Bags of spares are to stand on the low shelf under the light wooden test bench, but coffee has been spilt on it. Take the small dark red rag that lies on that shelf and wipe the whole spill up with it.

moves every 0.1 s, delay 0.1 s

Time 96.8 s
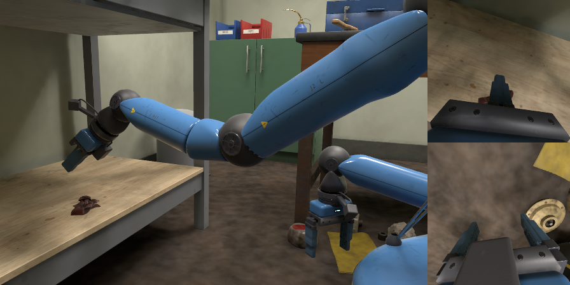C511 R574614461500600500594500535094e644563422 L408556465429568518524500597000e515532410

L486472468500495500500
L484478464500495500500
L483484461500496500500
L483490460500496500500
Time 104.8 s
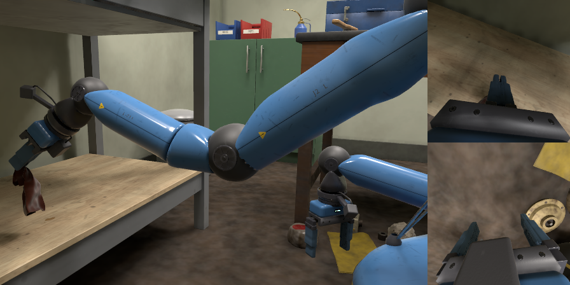C511 R574614461500600500594500535094e644563422 L395552438424563514517500598003e510535398

hold
hold
hold
hold
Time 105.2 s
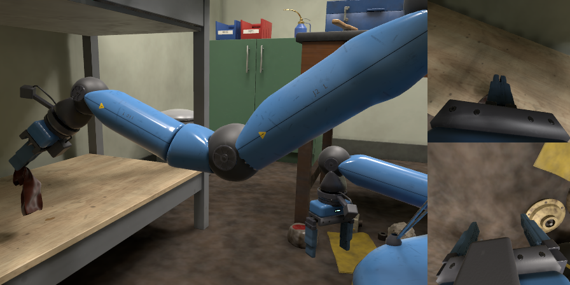C511 R574614461500600500594500535094e644563422 L395552438424563514517500598003e510535398

hold
hold
hold
hold
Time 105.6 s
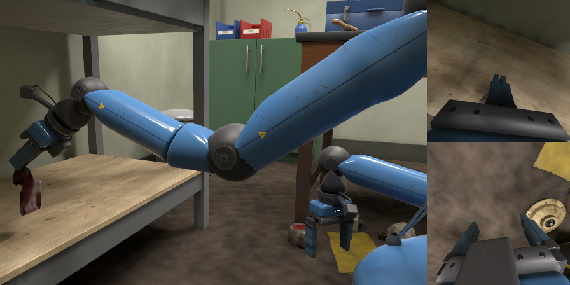C511 R574614461500600500594500535094e644563422 L395552438424563514517500598003e510535398

hold
hold
hold
hold
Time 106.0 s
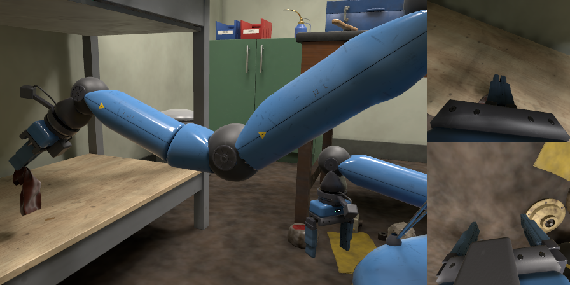C511 R574614461500600500594500535094e644563422 L395552438424563514517500598003e510535398

hold
hold
hold
hold
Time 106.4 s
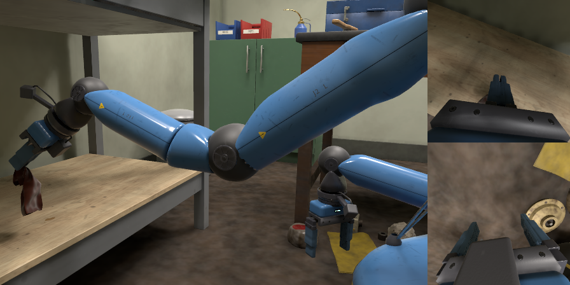C511 R574614461500600500594500535094e644563422 L395552438424563514517500598003e510535398

hold
hold
hold
hold
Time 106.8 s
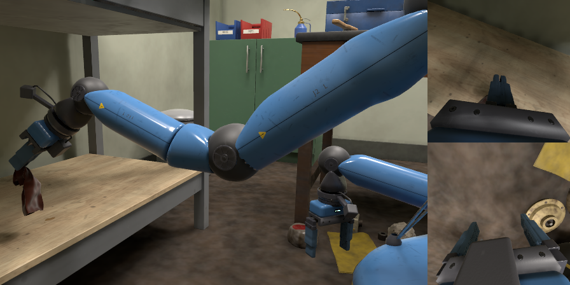C511 R574614461500600500594500535094e644563422 L395552438424563514517500598003e510535398

hold
hold
hold
hold
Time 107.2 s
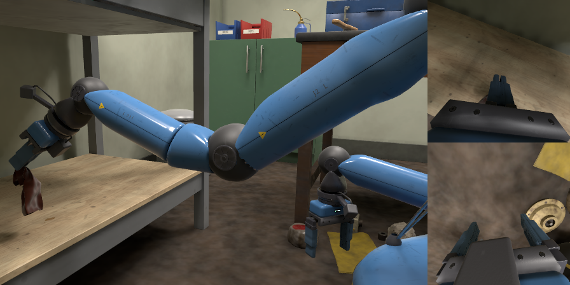C511 R574614461500600500594500535094e644563422 L395552438424563514517500598003e510535398

L500499501
L498499506500501502500
L496500512501503503500
L492503522501505504500
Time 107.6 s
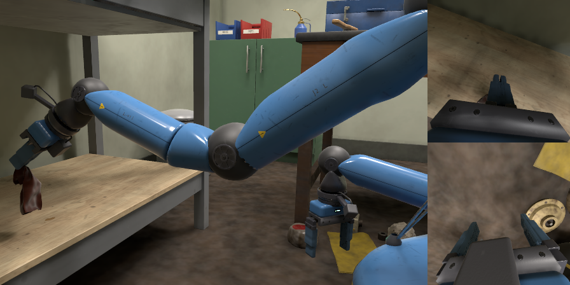C511 R574614461500600500594500535094e644563422 L394552441423562516520500598003e510535398

L489505530501506506500
L488506533501507507500
L489508531502506506500
L492510524502505504500
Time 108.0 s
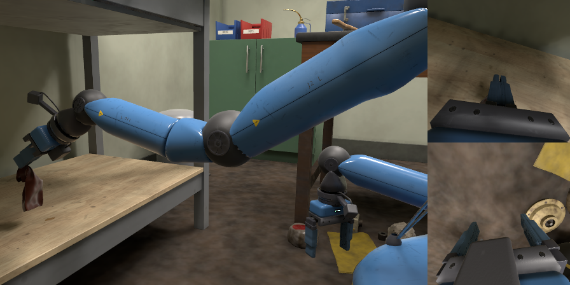C511 R574614461500600500594500535094e644563422 L389555454420554524528500596003e507528403

L496512517
L501513508500501501500
L507513500
L513515494500500499500
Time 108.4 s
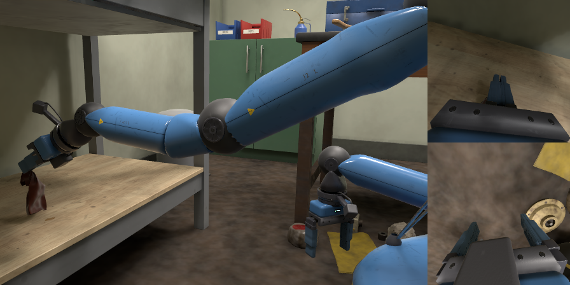C511 R574613461500600500594500535094e644563422 L390561459419553526531500595003e507527405

L517514491499499498500
L520515490499499497500
L521517490499499497500
L522520490499498497500
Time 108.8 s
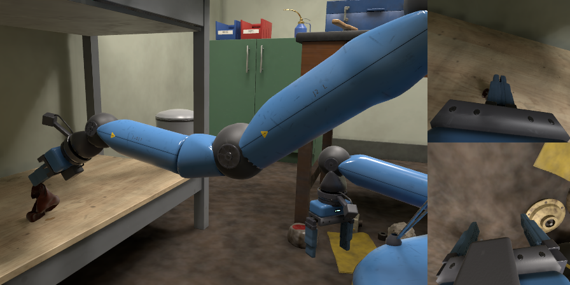C511 R574614461500600500594500535094e644563422 L399569454421557524530500596003e514538401

L522522489499498497500
L521522490499498497500
L520521491
L518518492499499498500
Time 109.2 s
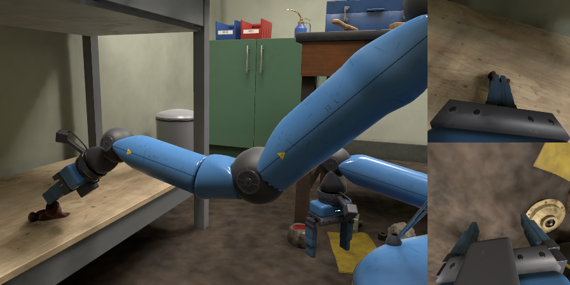C511 R574613461500600500594500535094e644563422 L408577450423559522527500596003e522547397

L516515493499499498500
L512509494
L508506495500500499500
L504503497
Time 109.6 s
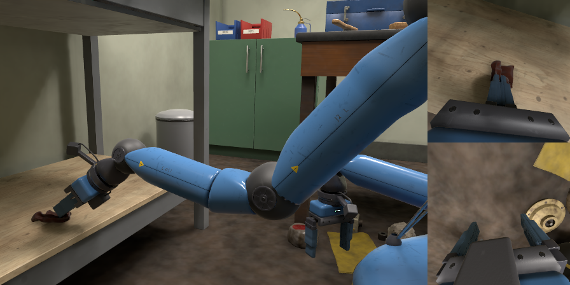C511 R574613461500600500594500535094e644563422 L413582447424561521527500596003e527552395

hold
hold
L498500500
L497501499500499500500
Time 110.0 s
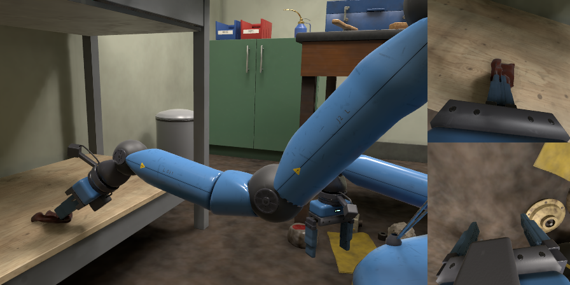C511 R574613461500600500594500535094e644563422 L413583447424561521527500596003e527552395

L495501497
L492500497500499500500
L491500498
L492500499
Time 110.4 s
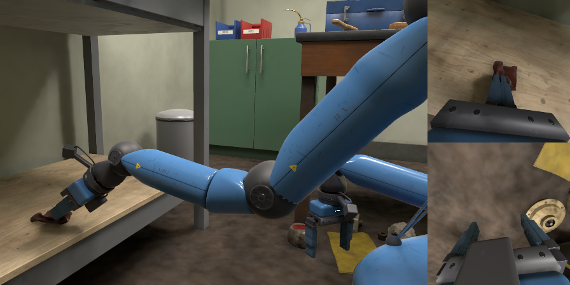C511 R574613461500600500594500535094e644563422 L410583446424562520526500597003e525550395

L492499501
L492499504
L493500505
L494499507
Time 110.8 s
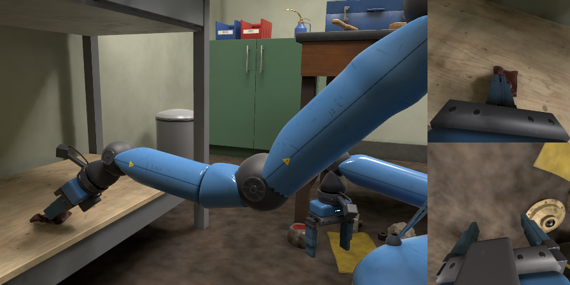C511 R574614461500600500594500535094e644563422 L407583447424561520526500597003e522547397

L496500508
L498499508500501500500
L501500508500502500500
L503500509
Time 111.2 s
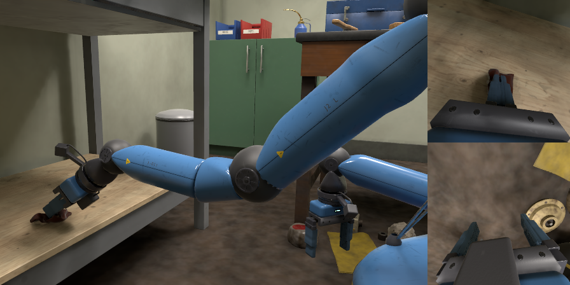C511 R574613461500600500594500535094e644563422 L406583451424562521527500596003e520545399

L506499507500501500500
L508499505500501500500
L508500502
L508500499500501500500
